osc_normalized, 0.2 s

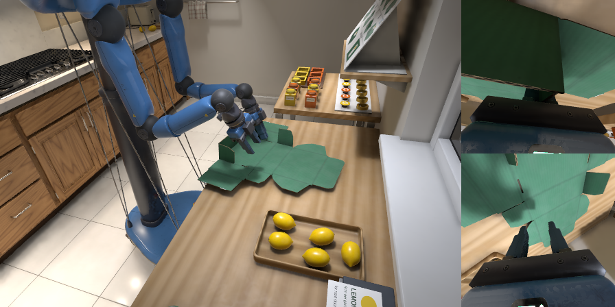R 519 -148 141, 37 27 -89, 26 89 38, 42. L 504 124 20, 43 -14 -89, 17 98 -7, 6. Base. Camera 742 -1033 728, -28 78 -56, 95 29 -6

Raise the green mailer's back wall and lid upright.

[0.250, -0.207, -0.066, 0.245, -0.033, -0.056, -0.06, -0.002, 0.007, -0.004, -0.125, 0.022, 0.001, 1.00, 0.000, 0.000, 0.000]
